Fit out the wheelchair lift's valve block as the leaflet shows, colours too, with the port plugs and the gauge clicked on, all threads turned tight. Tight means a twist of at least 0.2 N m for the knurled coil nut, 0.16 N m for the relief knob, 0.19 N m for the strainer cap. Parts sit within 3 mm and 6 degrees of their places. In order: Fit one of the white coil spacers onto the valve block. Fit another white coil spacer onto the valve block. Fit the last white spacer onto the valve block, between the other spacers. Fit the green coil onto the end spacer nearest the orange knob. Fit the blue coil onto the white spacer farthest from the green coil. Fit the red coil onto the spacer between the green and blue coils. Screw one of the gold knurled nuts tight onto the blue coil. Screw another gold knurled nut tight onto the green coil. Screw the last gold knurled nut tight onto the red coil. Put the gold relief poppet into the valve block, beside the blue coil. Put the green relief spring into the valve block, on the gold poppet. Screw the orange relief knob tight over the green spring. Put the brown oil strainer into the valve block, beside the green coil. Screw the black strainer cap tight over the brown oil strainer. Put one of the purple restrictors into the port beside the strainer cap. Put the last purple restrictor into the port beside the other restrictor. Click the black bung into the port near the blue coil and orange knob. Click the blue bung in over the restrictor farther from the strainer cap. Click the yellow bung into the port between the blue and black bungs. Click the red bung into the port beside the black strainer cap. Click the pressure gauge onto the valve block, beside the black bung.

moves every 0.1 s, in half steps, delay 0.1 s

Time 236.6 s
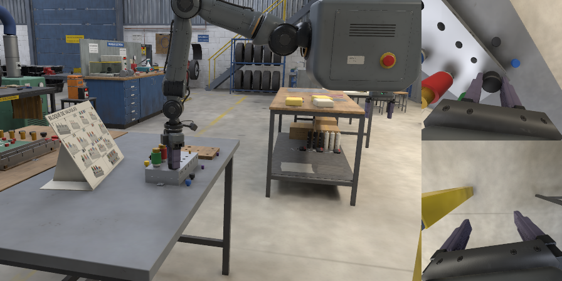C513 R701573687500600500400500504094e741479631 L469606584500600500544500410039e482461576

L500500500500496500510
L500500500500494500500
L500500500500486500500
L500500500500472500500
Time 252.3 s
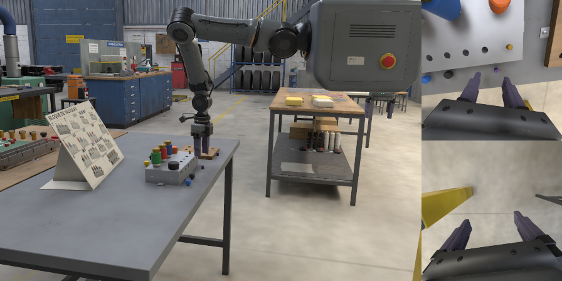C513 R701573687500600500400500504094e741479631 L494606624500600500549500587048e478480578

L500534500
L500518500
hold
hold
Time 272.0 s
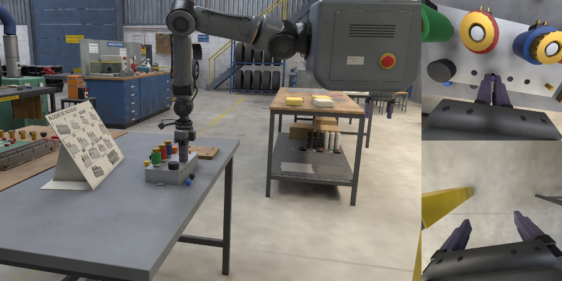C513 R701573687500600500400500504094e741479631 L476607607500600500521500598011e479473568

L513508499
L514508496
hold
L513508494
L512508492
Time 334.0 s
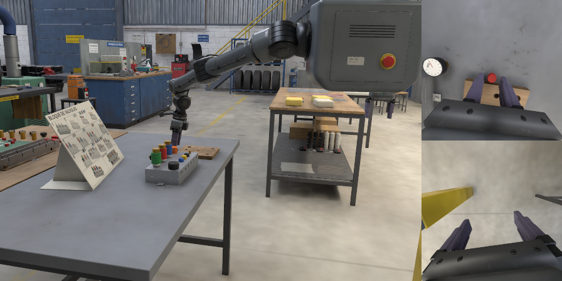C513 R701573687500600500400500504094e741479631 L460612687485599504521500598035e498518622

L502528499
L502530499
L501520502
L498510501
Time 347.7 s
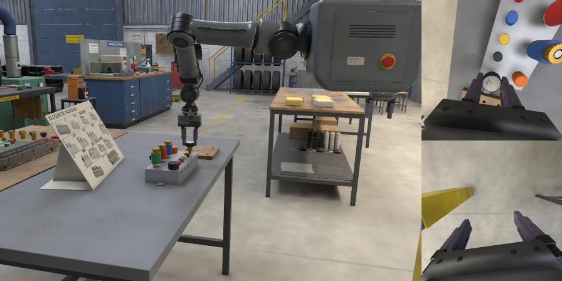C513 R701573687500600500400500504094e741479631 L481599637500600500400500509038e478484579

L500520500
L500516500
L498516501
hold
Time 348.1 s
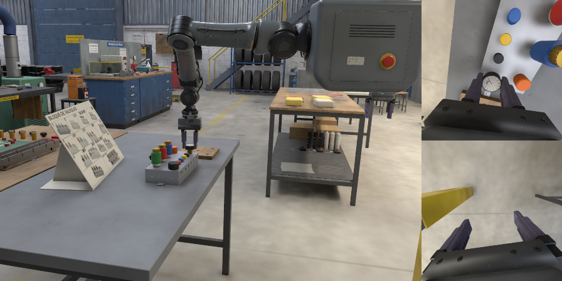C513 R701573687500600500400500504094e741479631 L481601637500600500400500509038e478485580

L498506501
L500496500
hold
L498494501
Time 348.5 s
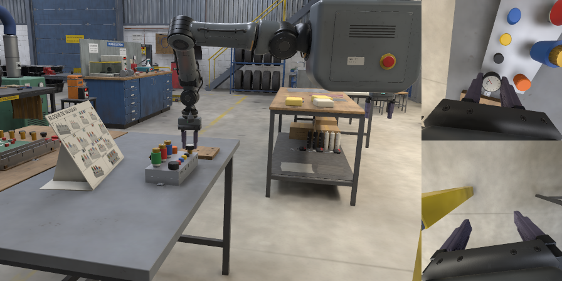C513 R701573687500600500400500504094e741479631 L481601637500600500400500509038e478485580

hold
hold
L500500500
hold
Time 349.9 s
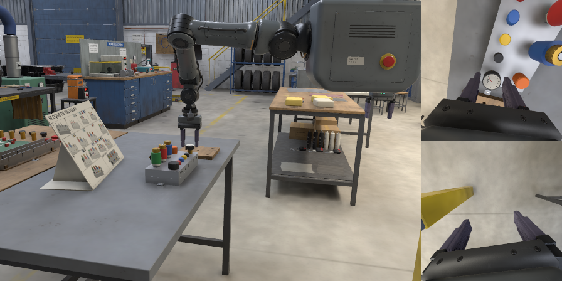C513 R701573687500600500400500504094e741479631 L481598637500600500400500509048e478483579

L513404481
L527420457
L538444434
L550466413
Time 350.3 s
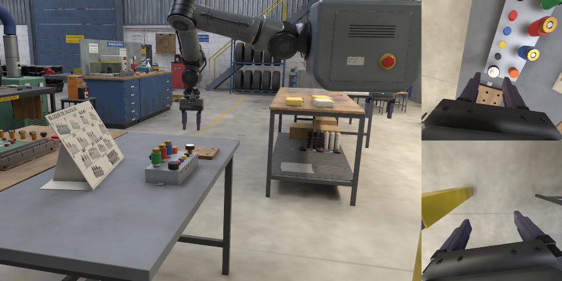C513 R701573687500600500400500504094e741479631 L484579633500600500400500509048e480468571

L553478410
L545486425
L531490448
L516496477
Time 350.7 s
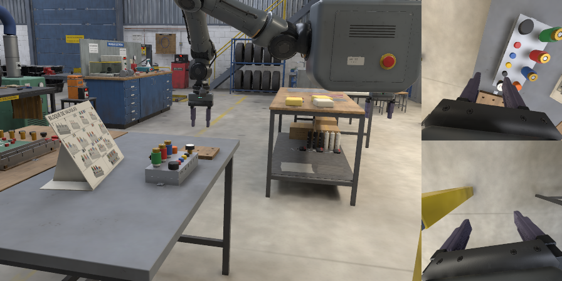C513 R701573687500600500400500504094e741479631 L494573614500600500400500509048e486453560

L502500495500500500500
hold
L500500500
hold
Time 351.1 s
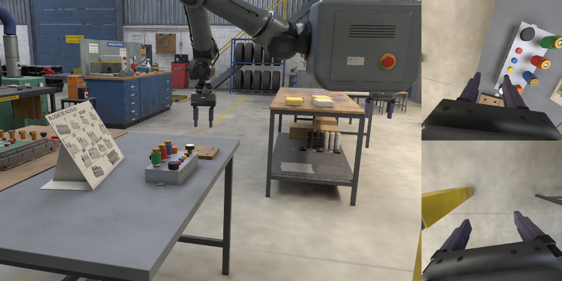C513 R701573687500600500400500504094e741479631 L496572611500600500400500508048e488452558

hold
hold
hold
hold
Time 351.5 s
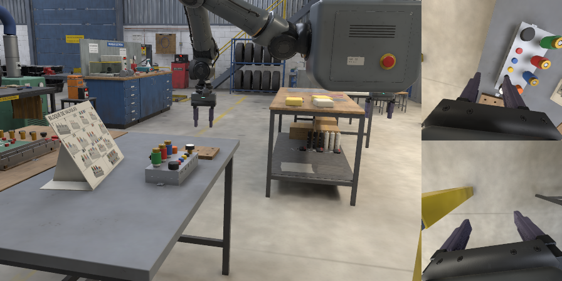C513 R701573687500600500400500504094e741479631 L496572611500600500400500509048e488452558

hold
hold
hold
hold
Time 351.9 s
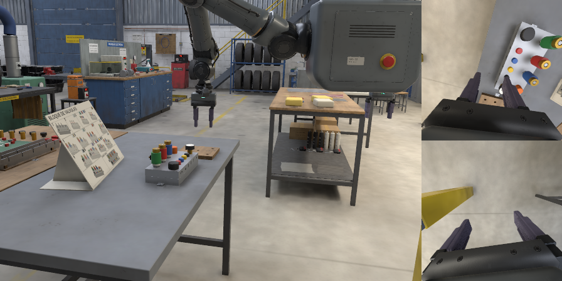C513 R701573687500600500400500504094e741479631 L496572611500600500400500509048e488452558

done
